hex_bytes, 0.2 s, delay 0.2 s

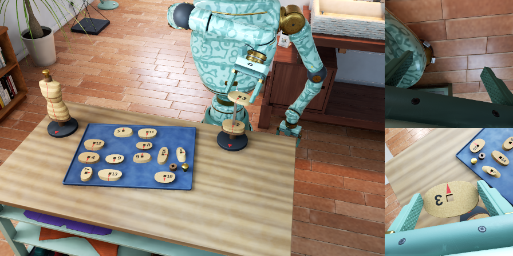R 165 718 1021, -38 76 -52, -80 0 60, 88. L 548 1400 1525, 0 100 0, 85 0 -53, 110. Base. Camera 1862, 0 65 76, 100 0 0

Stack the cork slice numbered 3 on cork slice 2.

7FF7FB80180080080043A8008008008008008000007756E788C
